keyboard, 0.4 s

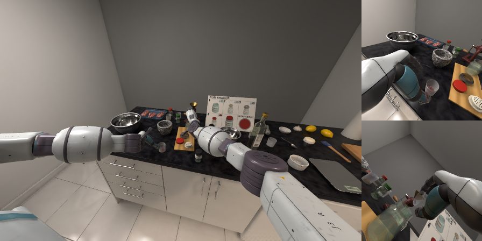R 96 492 893, 21 50 84, -27 -79 54, 46, tips 21 24 153, 30 90 155, 6 91 155. L -181 536 613, 48 79 40, 63 1 -77, 84, tips 21 -6 153, 30 -110 155, 5 -111 155. Base. Camera 1555, 0 51 86, 100 0 0

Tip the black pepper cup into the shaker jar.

R> a11 f2 k2 q4 l17 x4 L> x1
